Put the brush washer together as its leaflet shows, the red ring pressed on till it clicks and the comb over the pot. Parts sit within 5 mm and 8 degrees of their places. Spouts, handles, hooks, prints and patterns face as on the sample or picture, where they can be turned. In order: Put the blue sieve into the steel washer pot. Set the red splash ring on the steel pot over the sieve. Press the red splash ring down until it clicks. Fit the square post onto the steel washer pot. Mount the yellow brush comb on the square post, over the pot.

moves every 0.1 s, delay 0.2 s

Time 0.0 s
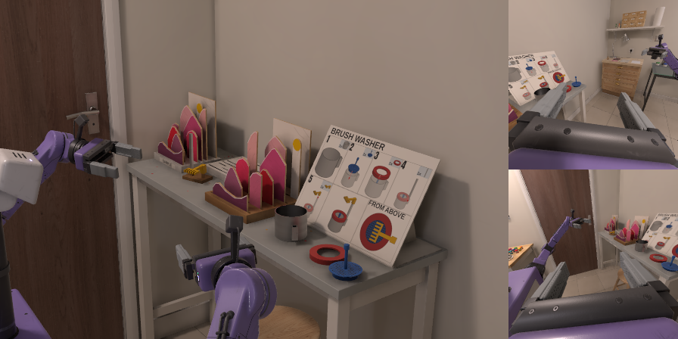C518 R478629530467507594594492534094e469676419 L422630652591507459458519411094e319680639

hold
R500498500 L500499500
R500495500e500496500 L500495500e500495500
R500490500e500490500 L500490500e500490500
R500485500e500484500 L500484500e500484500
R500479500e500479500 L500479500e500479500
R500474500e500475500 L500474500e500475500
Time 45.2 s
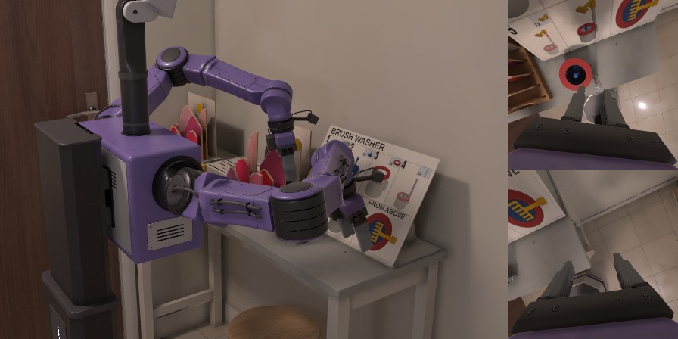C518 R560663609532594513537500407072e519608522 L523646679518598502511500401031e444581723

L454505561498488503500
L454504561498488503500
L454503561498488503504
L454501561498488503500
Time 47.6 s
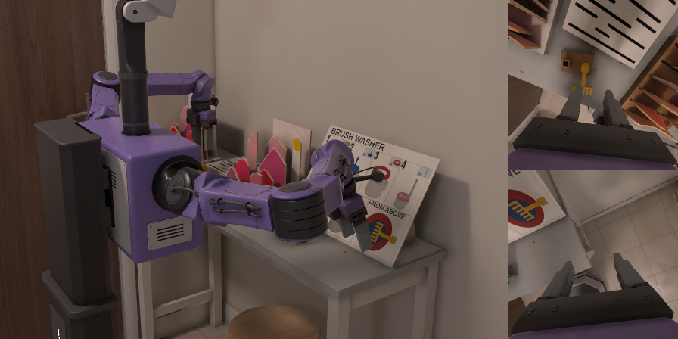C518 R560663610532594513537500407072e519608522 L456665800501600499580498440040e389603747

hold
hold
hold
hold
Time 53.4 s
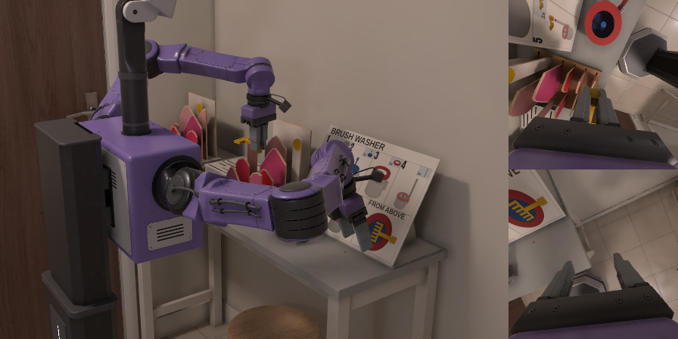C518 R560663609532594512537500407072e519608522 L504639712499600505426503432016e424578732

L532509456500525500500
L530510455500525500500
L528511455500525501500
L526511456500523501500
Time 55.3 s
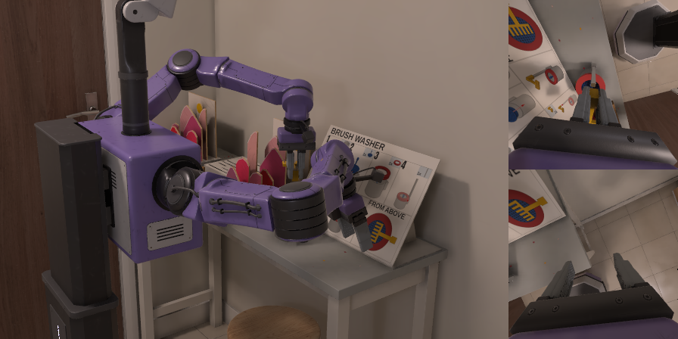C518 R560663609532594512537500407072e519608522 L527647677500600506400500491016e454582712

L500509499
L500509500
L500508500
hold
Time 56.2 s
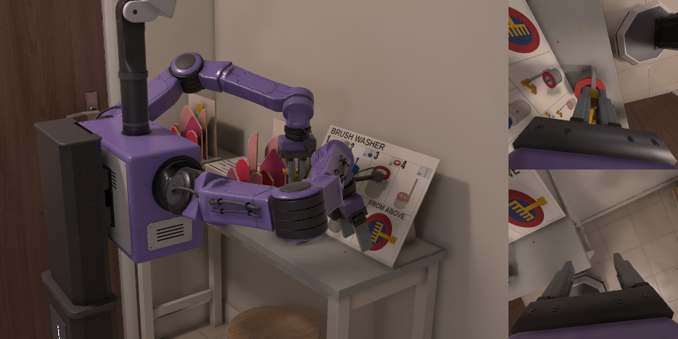C518 R560663609532594513537500407072e519608522 L527652676500600507401500490016e455584712

L500510500
L500512501
L500512501
L500512501
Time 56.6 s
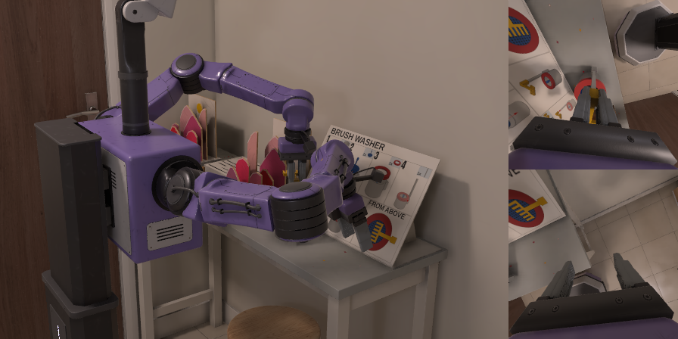C518 R560663609532594513537500407072e519608522 L528653675500600506401500490016e456584712

L500511500
hold
hold
L500506501
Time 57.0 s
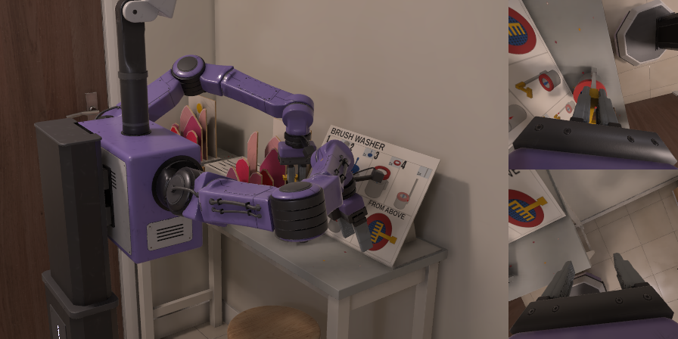C518 R560663609532594513537500407072e519608522 L528656675500600506401500490016e456586713

hold
hold
L500503501
L499501500500499500520
L499500500
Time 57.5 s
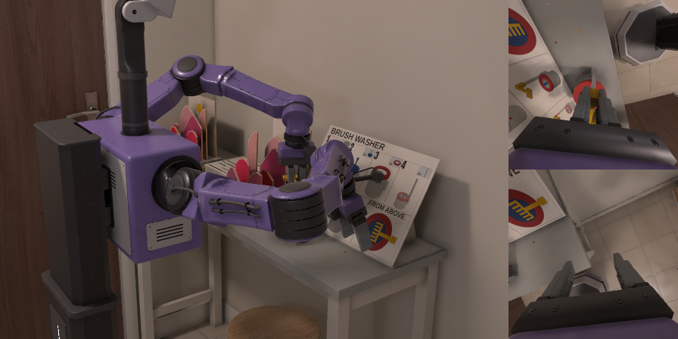C518 R560663609532594513537500407072e519608522 L527656675500600506401501490016e456586713

L500500500
R500499500
hold
hold
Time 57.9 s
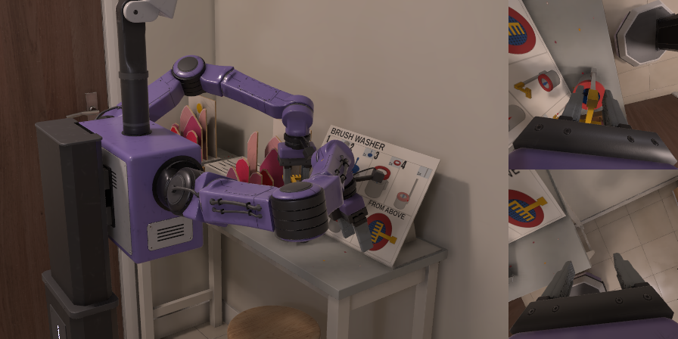C518 R560663610532594512537500407072e519608522 L527657675500600506401500489036e456586713

hold
L500495501
L500488500
L500476500
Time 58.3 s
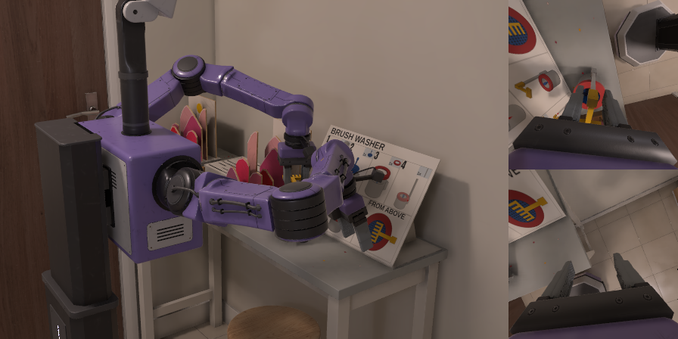C518 R560663609532594512537500407072e519608522 L527656675500600506401500489036e456586713

L499467500
L493462500
L485462500
L471467501e474478508
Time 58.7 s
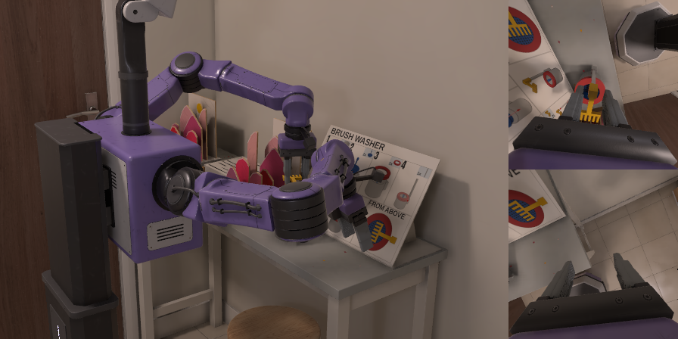C518 R560663609532594512537500407072e519608522 L527649675500600506401501489036e455583712

L458473502
L451479502
L451483501
L461487501
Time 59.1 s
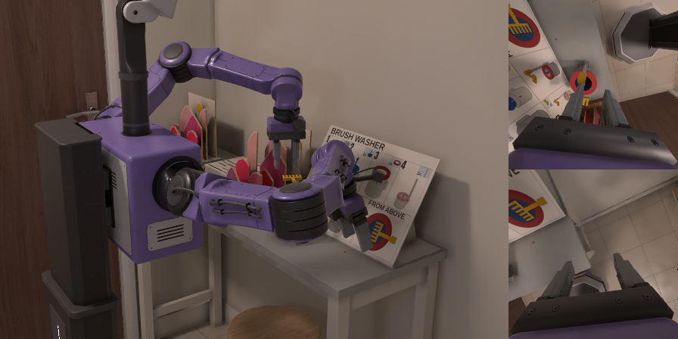C518 R560663609532594513537500407072e519609522 L518638675500600506401501489036e448577714

L472492501
L485496500
L493498500
hold
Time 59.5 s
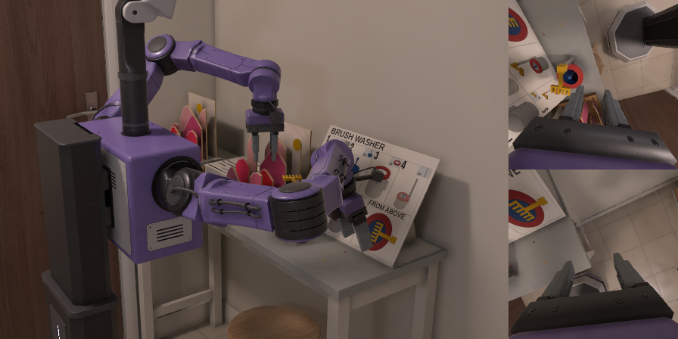C518 R560663609532594513537500407072e519609522 L506634676500600506401501489036e437573720

hold
hold
hold
hold
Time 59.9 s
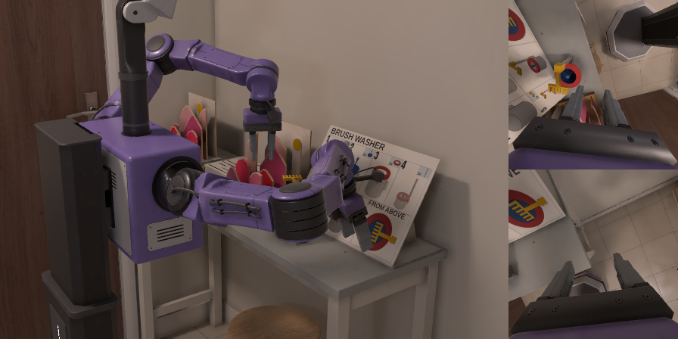C518 R560663609532594512537500407072e519609522 L505634676500600506401501489036e436572720

hold
hold
hold
hold
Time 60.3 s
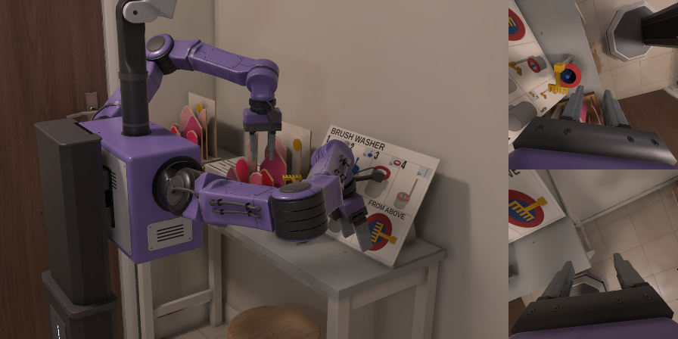C518 R560663609532594512537500407072e519609522 L505634676500600506401501489036e436572720

done
